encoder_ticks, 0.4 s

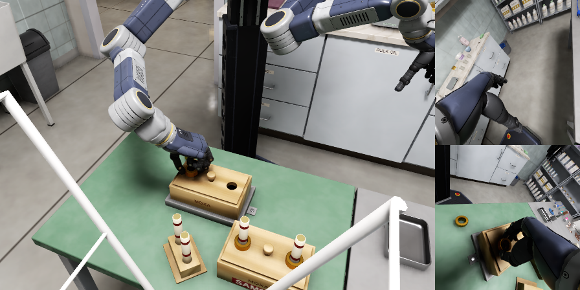R joints 48 59 -68 58 89 -92 -94, 506 -262 96, 0 0 -100, -15 99 0, 26, tips 14 26 124, 24 67 125, 6 67 125, -10 43 56, -22 42 51. L joints -43 66 65 98 -96 -93 51, 448 316 255, 4 -2 -100, 20 -98 3, 96, tips 15 12 123, 21 -106 124, 4 -106 125, -13 -107 122, -28 -104 102. Torso joints 656. Base. Camera 1086 -281 682, -74 11 -66, 14 99 1
2589,2715,1274,2708,3060,998,979,26,14,26,124,24,67,125,6,67,125,-10,43,56,-22,42,51,1553,2803,2789,3158,958,985,2631,96,15,12,123,21,-106,124,4,-106,125,-13,-107,122,-28,-104,102,656,0,0,2048

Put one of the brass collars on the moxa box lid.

2776,2576,1246,2983,2851,1217,1494,11,16,46,118,23,58,123,6,55,121,-10,43,56,-21,42,51,1554,2804,2788,3156,957,984,2632,96,15,12,123,21,-106,124,4,-106,125,-13,-107,122,-28,-104,102,656,0,0,2048
